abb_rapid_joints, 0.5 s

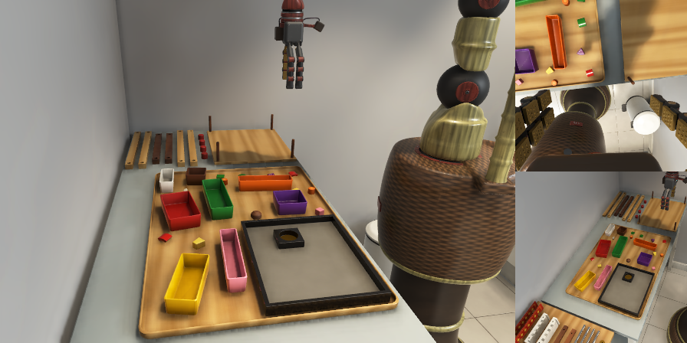R joints 6 -1 18 103 -1 61 -21, 508 -52 1150, -2 -1 -100, 26 -97 0, 132. Torso joints 245. Base. Camera 422 1164 1379, 13 -91 -39, -99 -15 3
MoveAbsJ [6.0,-0.6,18.1,102.7,-0.6,60.7,-20.8], vmax, fine, tool0;
g_MoveTo 132.0;
Set_torso [245.4];
Set_base [0.0,0.0,0.0];

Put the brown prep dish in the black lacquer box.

MoveAbsJ [-4.2,4.0,15.0,95.0,-3.1,68.6,-47.5], vmax, fine, tool0;
Set_base [-0.1,0.0,0.0];
